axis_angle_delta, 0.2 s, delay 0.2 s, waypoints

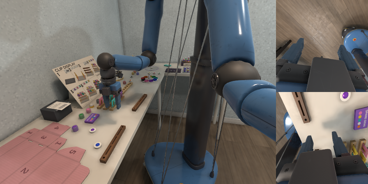R 427 -9 115, 0 -1 -100, 79 -62 1, 52. L 307 677 146, 0 0 -100, 0 -100 0, 94. Base. Camera 497 627 473, -28 -86 -43, -94 34 -7

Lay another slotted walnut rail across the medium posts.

right position: 2.8 9.6 -0.6; rotation: 0.45 -0.31 -0.84 1.0
left position: 0.0 0.0 0.0
base: 0.0 0.0 0.0
